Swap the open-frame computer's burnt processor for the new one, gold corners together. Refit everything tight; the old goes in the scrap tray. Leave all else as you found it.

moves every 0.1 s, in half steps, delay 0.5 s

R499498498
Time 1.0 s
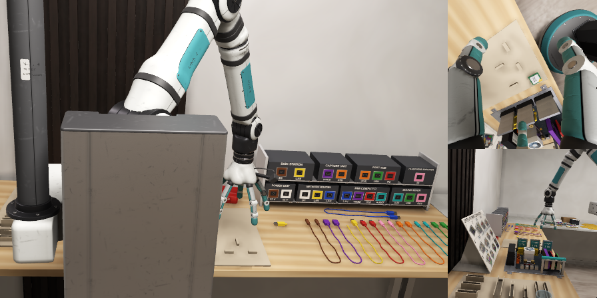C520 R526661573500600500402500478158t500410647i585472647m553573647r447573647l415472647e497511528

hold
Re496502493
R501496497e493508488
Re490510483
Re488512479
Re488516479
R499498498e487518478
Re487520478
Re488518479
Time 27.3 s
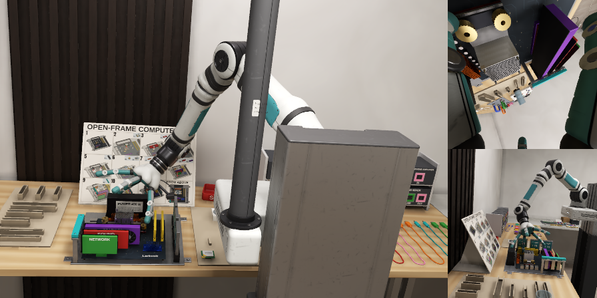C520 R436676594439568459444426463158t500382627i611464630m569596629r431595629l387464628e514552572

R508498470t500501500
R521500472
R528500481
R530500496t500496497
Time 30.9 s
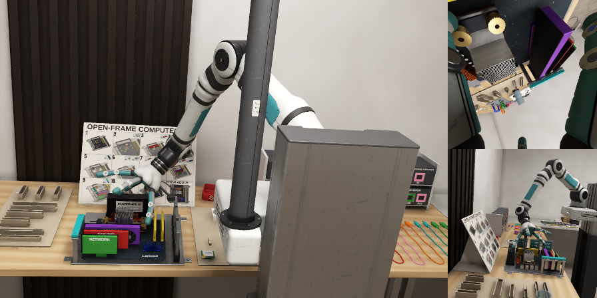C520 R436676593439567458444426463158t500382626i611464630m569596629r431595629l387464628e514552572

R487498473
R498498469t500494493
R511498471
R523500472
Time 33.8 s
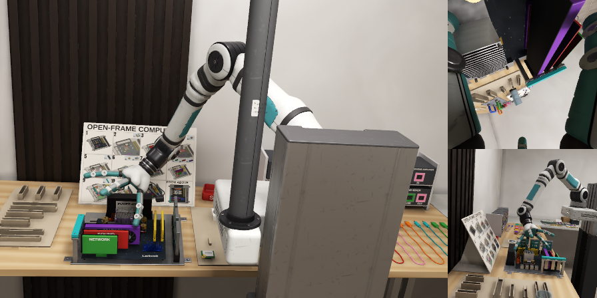C520 R429675587439567458445426462158t500382627i611464630m569596629r431595629l387464628e510552569

R510500524t500497498
R501498525
R493496523t500498499
R486496515
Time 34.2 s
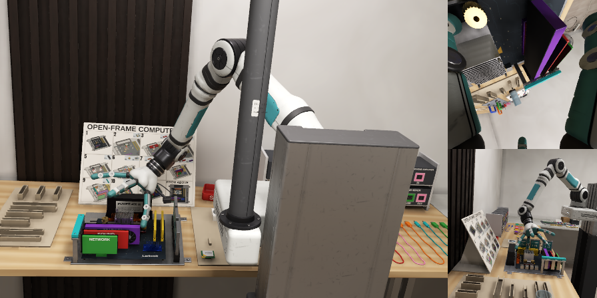C520 R435675588438567458445426462158t500385628i611464630m569596629r431595629l387464628e513550570

R481496507
R477496500t500501500
R474496492
R470496485
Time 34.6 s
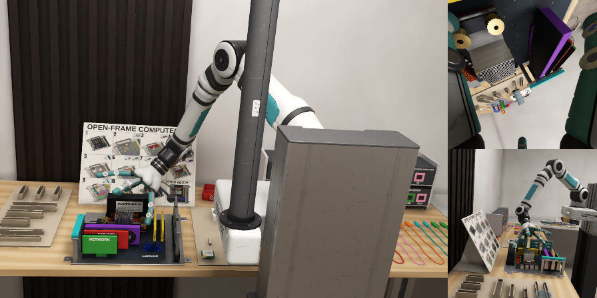C520 R437676593439567458444426463158t500382627i611464630m569596629r431595629l387464628e514552572

R476496475t500501500
R490496464
R508496463
R526498469
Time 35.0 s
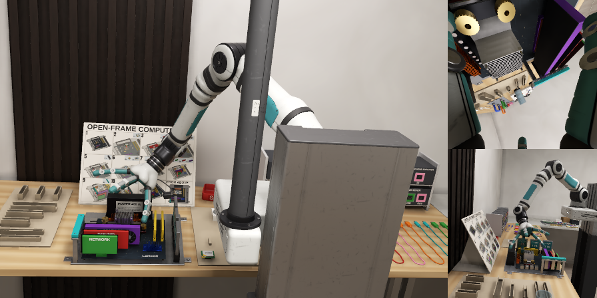C520 R433676595439568459444426462158t500382626i611464630m569596629r431595629l387464628e513553572

R533498485
R535498508
R528498521
R519500524
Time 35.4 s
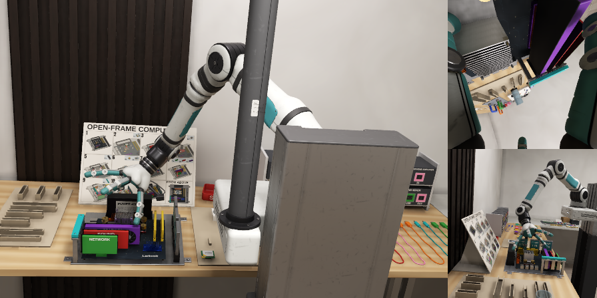C520 R429675588439567458445426462158t500384627i611464630m569596629r431595629l387464628e510552569

R508500521
R500498523t500498499
R492498518
R485498514
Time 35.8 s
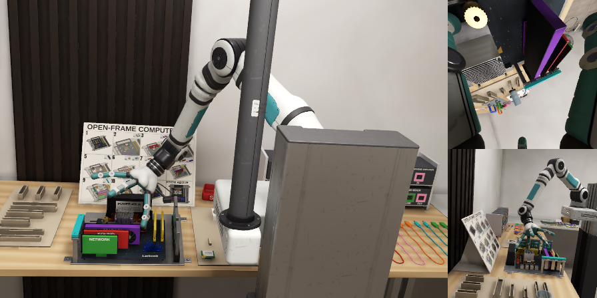C520 R436675588439567458445426462158t500384627i611464630m569596629r431595629l387464628e513550570

R481498507
R478498499
R476496491t500501500
R472496484
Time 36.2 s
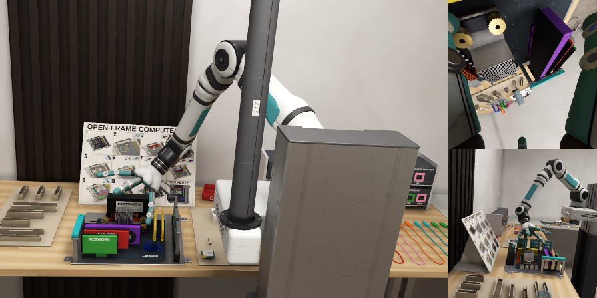C520 R437676593439567459444426463158t500383627i611464630m569596629r431595629l387464628e514551572

R478496474
R490496464
R508496463
R525498471
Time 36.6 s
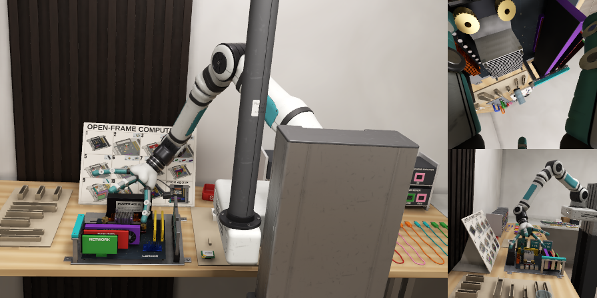C520 R432675595439568458445426461158t500382627i611464630m569596629r431595629l387464628e512553572

R536498486
R535498508
R527498522
R519500524
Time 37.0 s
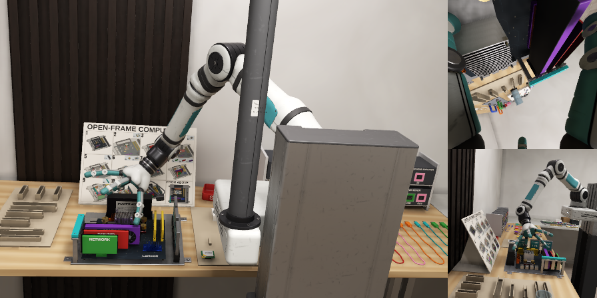C520 R429675589439567458445426462158t500384627i611464630m569596629r431595629l387464628e510553570

R509500523
R499498522
R492498518
R486498513t500499500
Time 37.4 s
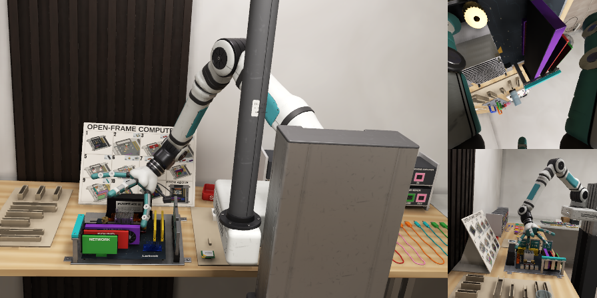C520 R435675588439567458445426462158t500384627i611464630m569596629r431595629l387464628e513550569

R485498506
R491498501
Rt500501500
hold
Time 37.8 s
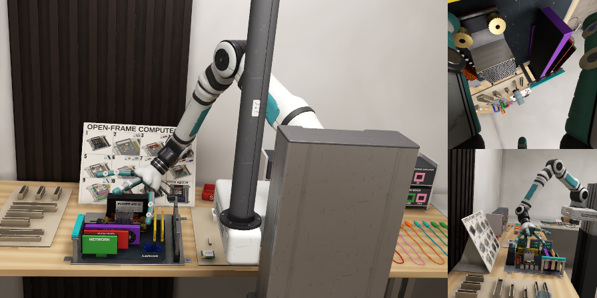C520 R437676593439568459444426462158t500383627i611464630m569596629r431595629l387464628e514551572

hold
R491498496t500501500
R481496495
R476494495
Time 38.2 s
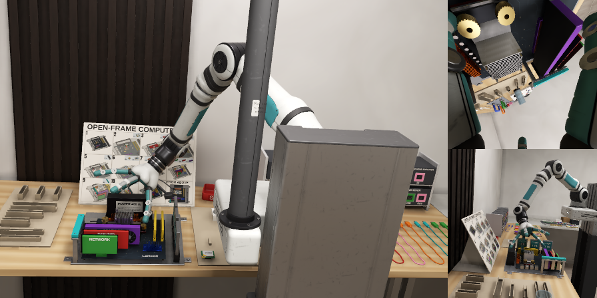C520 R434676595439568458444426462158t500382626i611464630m569596629r431595629l387464628e513553572

R479492496
R489478490
R497466476
R503474445
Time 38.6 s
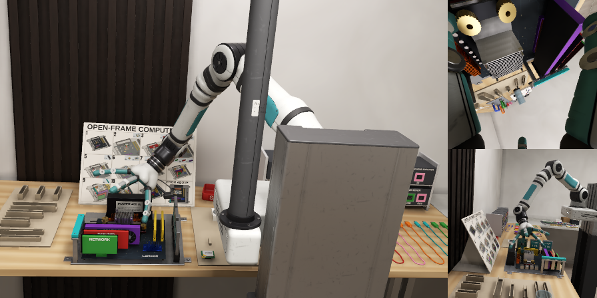C520 R432676595439567458445426461158t500383627i611464630m569596629r431595629l387464628e512553572

R505496421
R505518441
R505528476
R514520496
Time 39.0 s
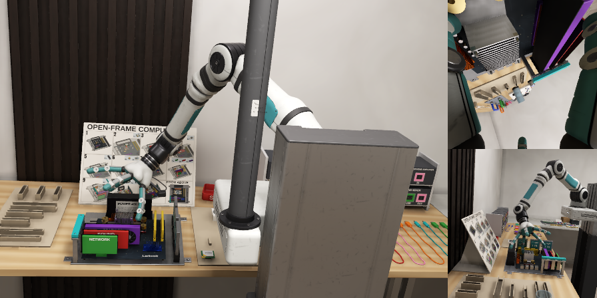C520 R429672592439567458445426462158t500384627i611464630m569596629r431595629l387464628e512551570

R523504500
R530498499
R536500495t500496497
R540500493t500492495
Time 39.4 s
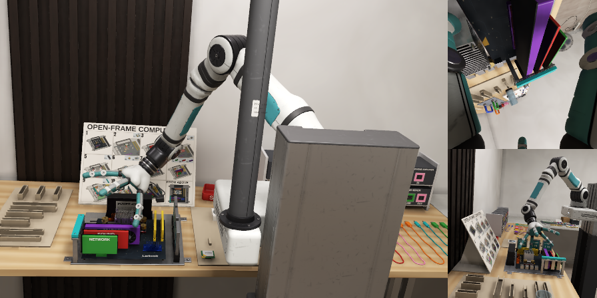C520 R430674581439567458445426462158t500384627i611464630m569596629r431595629l387464628e510549566

R540500488t500487491
R533502490t500482487
R524504493t500478483
R513504499t500476481
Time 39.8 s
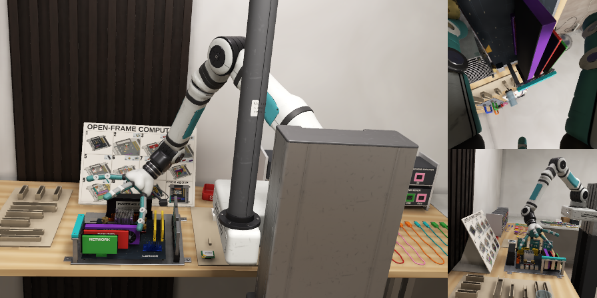C520 R433675581438566458447425460158t500391632i611464630m569596629r431595629l387464628e511548567

R503502501t500482484
R498498492t500497497
R497496488t500501500
R498498501t500502501
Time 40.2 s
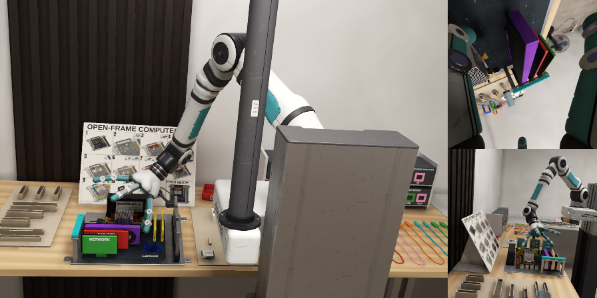C520 R439675578438566458446425462158t500389631i611464630m569596629r431595629l387464628e513546567

R498498517
R498498524
R495498524
R488498519t500501500
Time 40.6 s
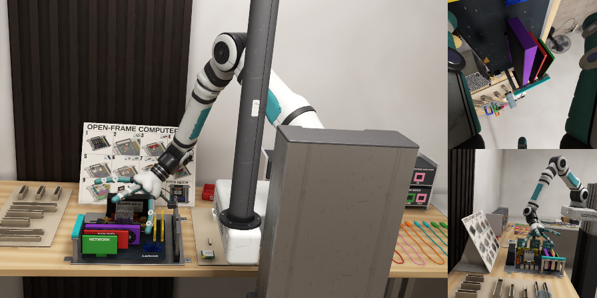C520 R439675578439567458445426462158t500382627i611464630m569596629r431595629l387464628e513545566

R482496513
R479496503
R476496495
R478498485t500501501
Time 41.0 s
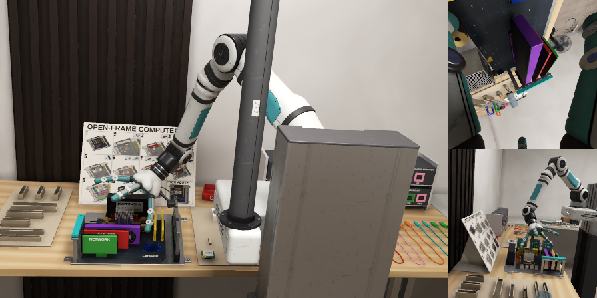C520 R438676581439567458444426463158t500382627i611464630m569596629r431595629l387464628e513547567

R481498476
R493498469
R506498471t500501500
R521500472
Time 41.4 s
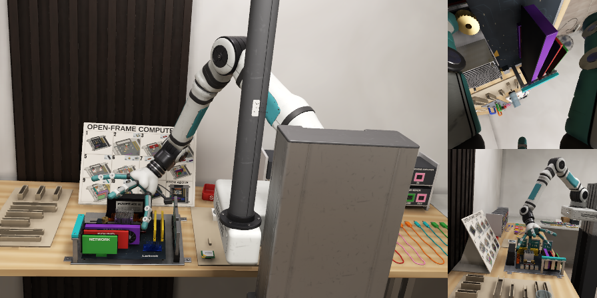C520 R435676585439568459444427462158t500383627i611464630m569596629r431595629l387464628e512548568

R527500479
R530500492t500496497
R529500506t500494496
R524500516t500492494
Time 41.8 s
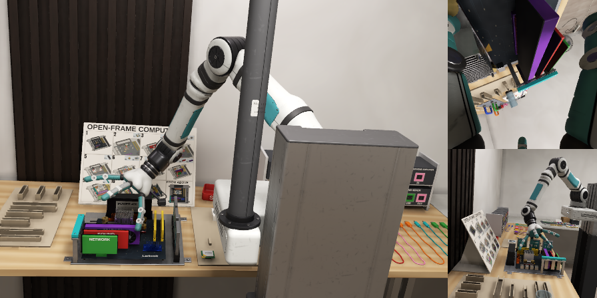C520 R431675580439567458446426460158t500385629i611464630m569596629r431595629l387464628e510548566

R517500520t500490492
R510500517t500489491
Rt500492493
Rt500492493
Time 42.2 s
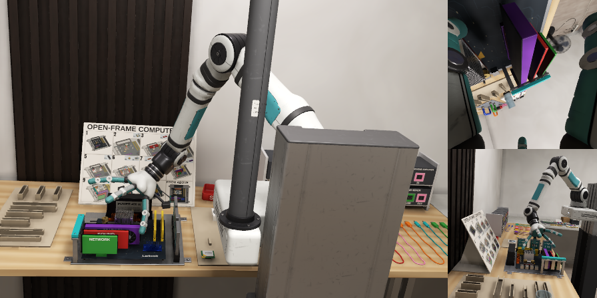C520 R436675577439567458445426462158t500390632i611464630m569596629r431595629l387464628e512546566

hold
hold
R498498508t500494494
R496498516
